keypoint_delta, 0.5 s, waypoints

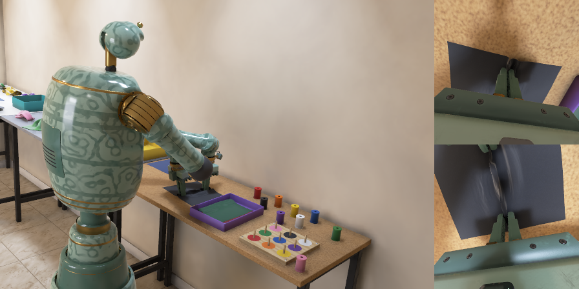R -91 755 1815, 17 98 14, 62 0 -79, 8. L 7 756 1893, 0 100 0, 62 0 -78, 3. Base. Camera 754, 2 28 96, 100 -8 0

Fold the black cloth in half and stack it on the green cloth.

R501479500500500495495500503 L500480500501500497495500504 B500500500
